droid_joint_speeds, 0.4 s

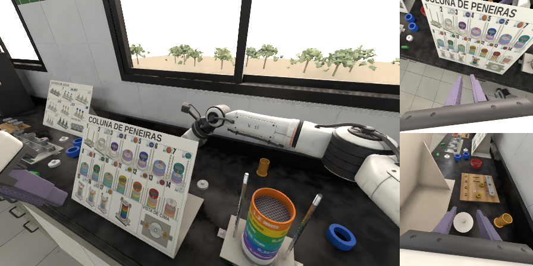R joints 89 21 -91 66 -81 45 -14, 674 17 1006, 40 58 -71, 82 -57 0, 61. L joints 119 64 -84 129 -78 95 58, 388 231 1129, 35 -6 -93, -16 -99 0, 25. Torso joints 379. Base. Head -9 30. Camera 160 -14 1374, 86 -13 -50, -15 -99 0

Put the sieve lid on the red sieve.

[-0.19, 0.04, -0.02, -0.01, 0.09, -0.24, -0.26, 0.57, 0.01, 0.00, 0.00, -0.01, 0.01, 0.01, 0.00, 0.81, -0.003, 0.000, 0.000, 0.000, 0.00, 0.00]
